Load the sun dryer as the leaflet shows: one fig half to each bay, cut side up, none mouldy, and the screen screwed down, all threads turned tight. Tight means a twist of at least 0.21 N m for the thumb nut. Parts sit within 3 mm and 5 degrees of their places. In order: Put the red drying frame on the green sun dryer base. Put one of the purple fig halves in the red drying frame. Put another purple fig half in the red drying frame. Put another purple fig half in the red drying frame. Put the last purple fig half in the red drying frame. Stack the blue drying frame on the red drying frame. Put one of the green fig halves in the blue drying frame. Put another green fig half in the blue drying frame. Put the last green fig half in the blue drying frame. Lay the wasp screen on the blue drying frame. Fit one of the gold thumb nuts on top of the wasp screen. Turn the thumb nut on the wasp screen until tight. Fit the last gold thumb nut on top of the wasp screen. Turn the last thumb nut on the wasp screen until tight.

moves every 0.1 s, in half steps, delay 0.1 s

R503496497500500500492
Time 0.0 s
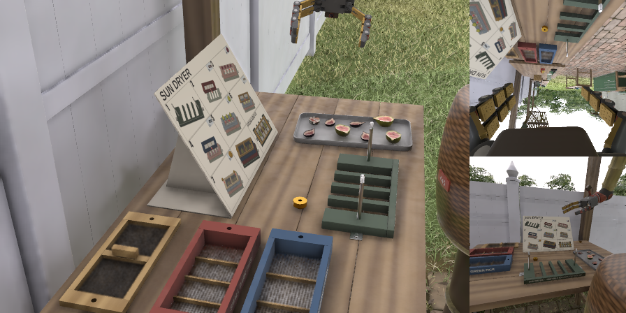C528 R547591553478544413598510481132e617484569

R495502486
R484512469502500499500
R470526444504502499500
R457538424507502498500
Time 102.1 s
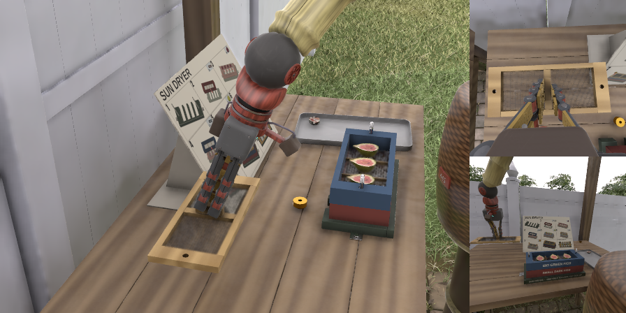C528 R490630461463592511528500596014e589502496

R610456537
R608460546
R606460550
R603460555
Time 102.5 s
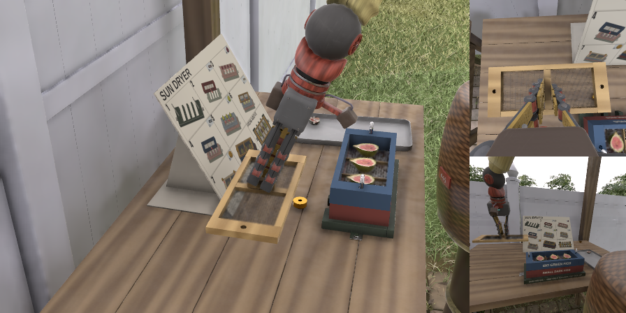C528 R513622470463592510528501596014e605488503

R602460559
R600462565
R595462568
R591462569
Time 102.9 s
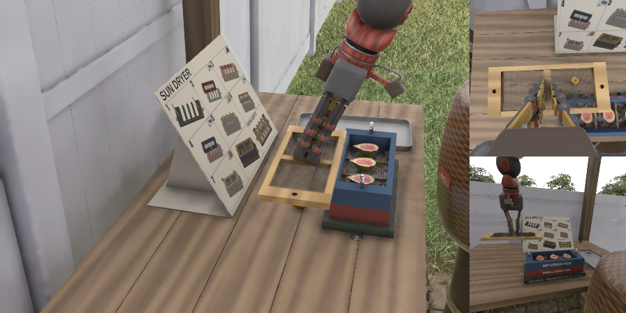C528 R533615482463593510528501596014e623477514

R584466565
R565474549
R544482535
R522490518
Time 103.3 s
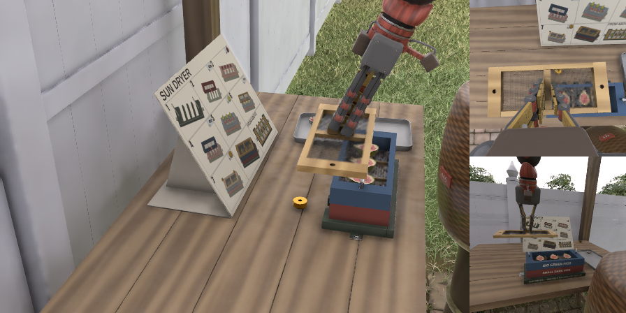C528 R547610492464593510528500596014e636472523

hold
R501496502500500500500
hold
R505496505
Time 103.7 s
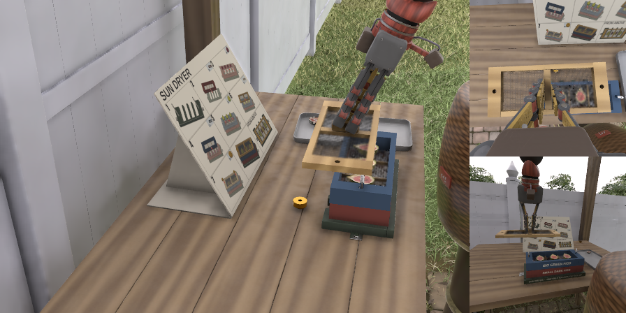C528 R548610493464593511528500596014e637472523

R515506521
R527516538
R540528557
R547534569
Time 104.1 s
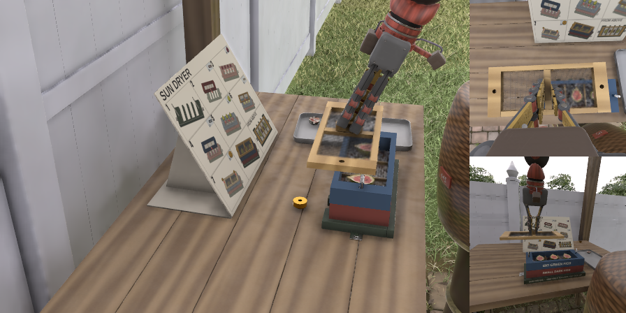C528 R552613499464593510528500596014e640472526

R552540575502502501500
R553540573
R547536563
R538530552
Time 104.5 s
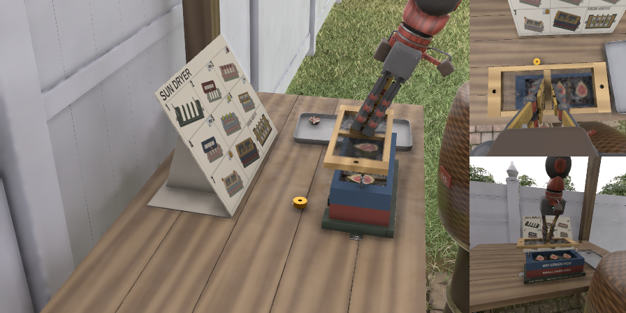C528 R563622513464593511529500596014e645474530

R524526534
R512522518
R505512505
hold
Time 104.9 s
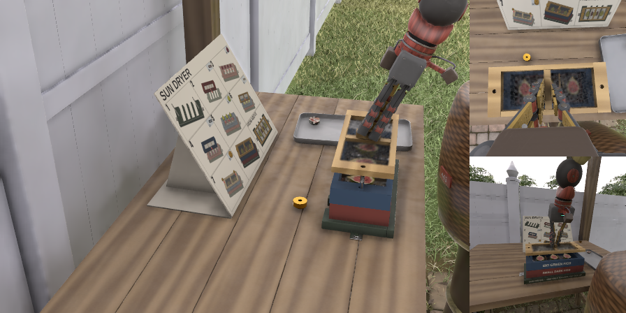C528 R566627518464593511529499596014e645477531

R503496503
hold
R503498503
R502502501
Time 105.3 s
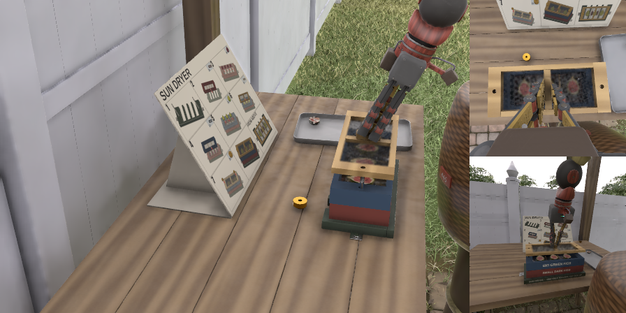C528 R566627518464593511529500596014e645477531

R501506502
R503508503
R503508503
R503508503
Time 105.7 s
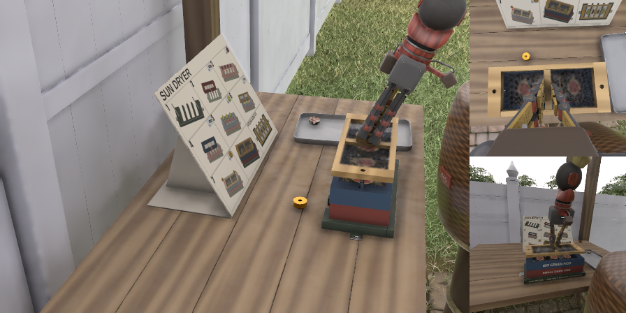C528 R566630518464593512529499596014e644478531

R502508501
R502508501
R501508502
R501508502
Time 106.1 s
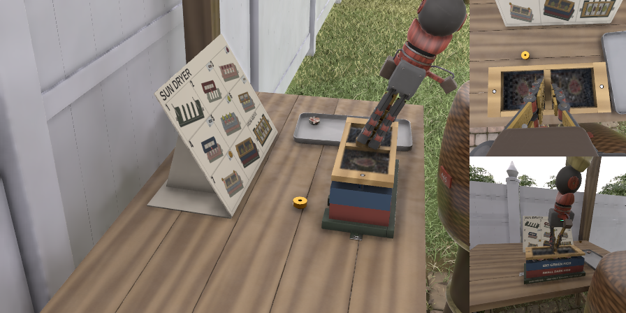C528 R566632518464593511529499596014e644480530

R501508502
hold
R503500503
hold
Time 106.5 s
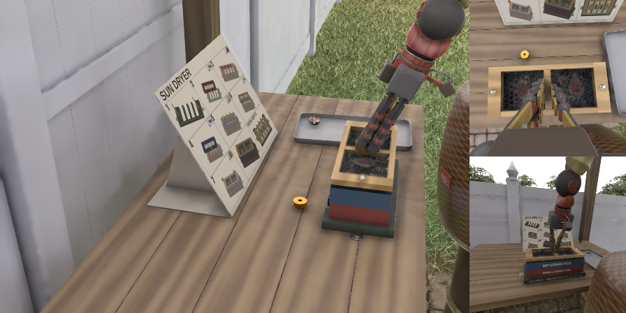C528 R566634518464593511529499596014e643481530

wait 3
R502498501
hold
R501498502
hold
R501498502
hold
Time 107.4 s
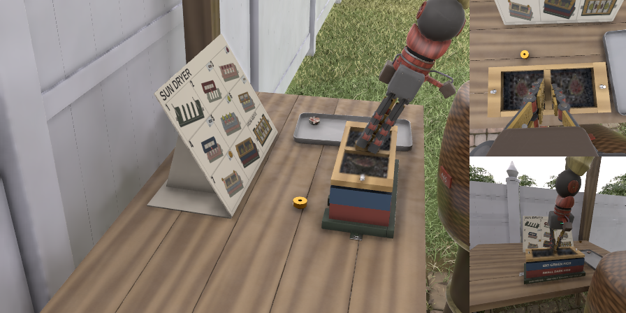C528 R566634518464593511529499596014e643482530

R502500501
R502506501
R502508501498500499516
hold
hold
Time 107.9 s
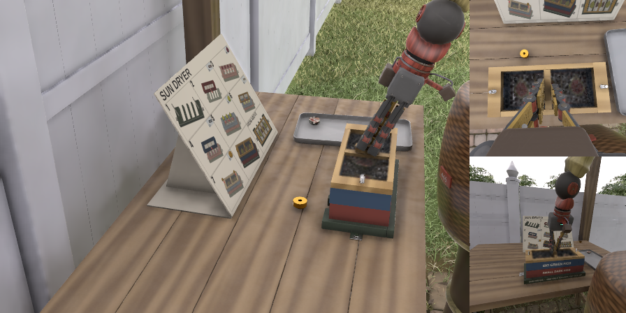C528 R566636518464593511529500596014e642483530

hold
hold
hold
hold
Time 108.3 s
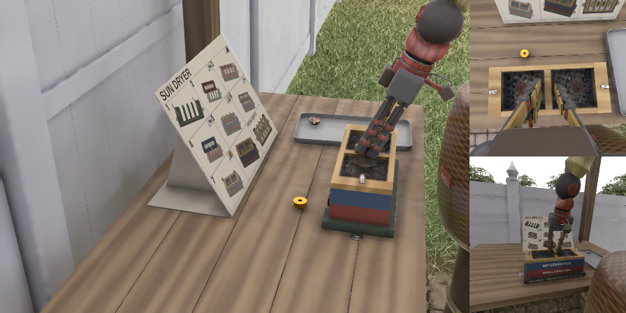C528 R566636518464593511529500596030e642483530

hold
R501472502
R499448502501500498500
R486444498501496496500
R469462493501494490512
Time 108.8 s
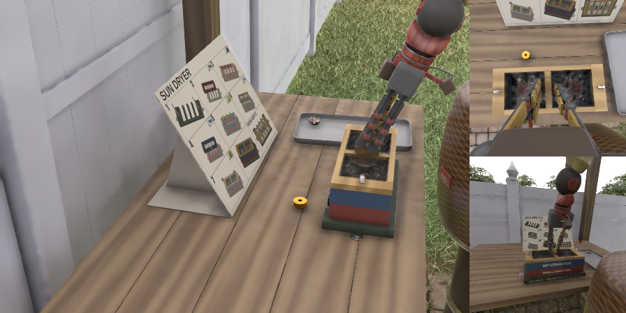C528 R565629518465593511529500596030e643476530

R439490487500488485500
R416512481499484481500e385504472
R402526479498482477500e384528476
R399524476496480476500e389542482
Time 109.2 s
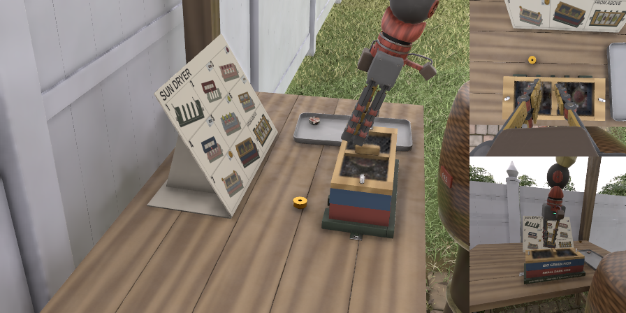C528 R551629514475597508520497598031e622476525

R407530476496478478500
R417540477496478478500
R436560482495480480500
R466582488494482484500
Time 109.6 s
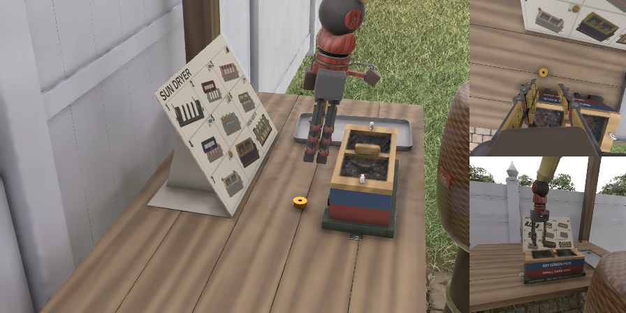C528 R532637509492600503505497600042e599487522

R493590496495486488500
R504574501495492495500
R505546504498496499500
R505518504
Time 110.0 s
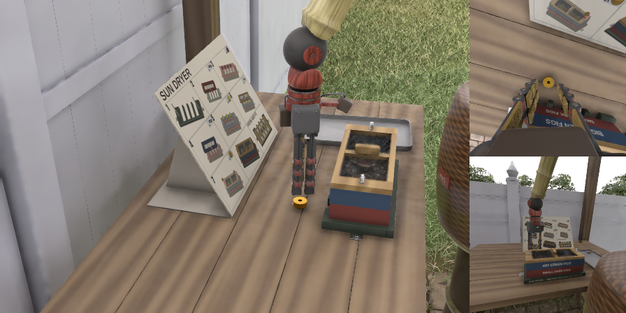C528 R529654508500600500496500600042e587498520

hold
hold
hold
R499514504
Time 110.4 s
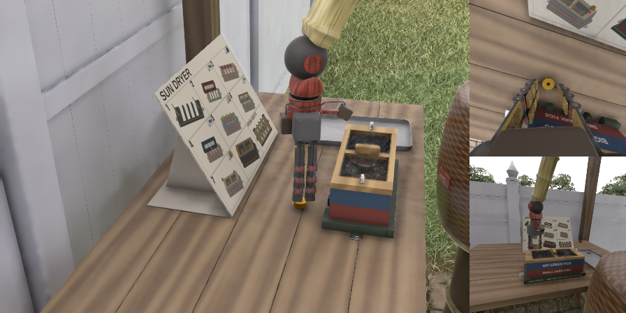C528 R529655508500600500496500600042e586498520

R497528503
R499534504
R499528502
R503516503
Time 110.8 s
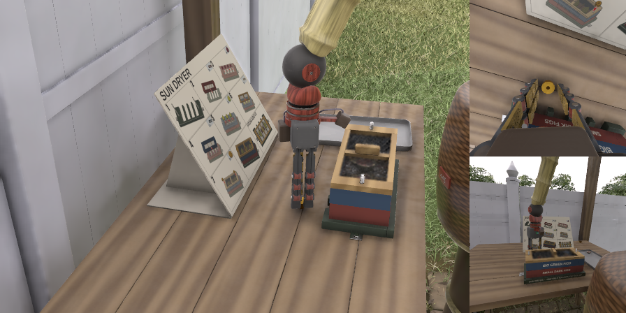C528 R529661508500600500496500600042e582503520

hold
hold
R502496501500500500482
hold
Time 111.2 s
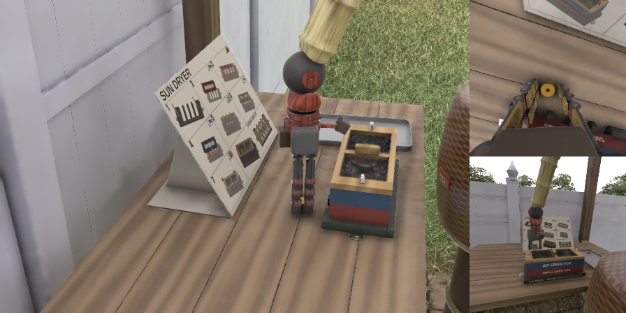C528 R529662508500600500496500600042e582503519

hold
R501496502
hold
R501496502
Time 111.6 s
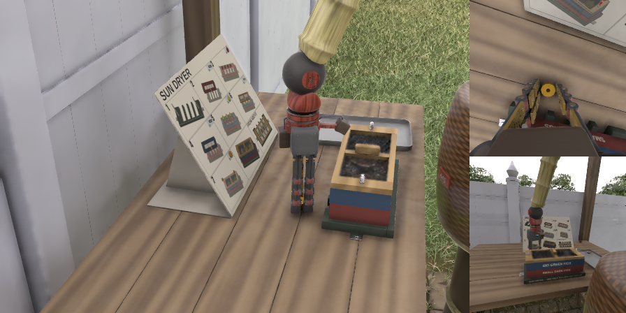C528 R529663508500600500496500600028e582503519

hold
hold
R501496502498500499495
hold
R501496502500500500500
